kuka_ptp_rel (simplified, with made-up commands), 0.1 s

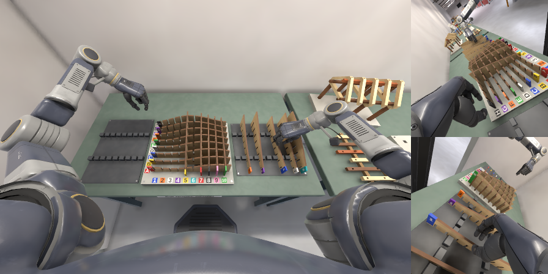R joints 71 73 -97 65 115 -80 -102, 446 -374 80, 4 0 -100, 0 100 0, 16, tips 15 31 125, 24 62 125, 6 62 126, -10 40 66, -22 39 60. L joints 43 79 -70 45 105 -97 -86, 558 297 201, -6 0 -100, 0 100 0, 10, tips 15 -29 124, 15 -65 125, 7 -43 74, -10 -40 66, -21 -40 59. Torso joints 672. Base. Head 0 57. Camera 104 0 664, 54 0 -84, 0 -100 0

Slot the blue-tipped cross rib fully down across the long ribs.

R: PTP_REL {A1 -0.25, A2 -0.49, A3 -0.09, A4 -0.51, A5 -0.28, A6 0.22, A7 -0.35}
R: GRIP(15.7)
L: GRIP(9.6)
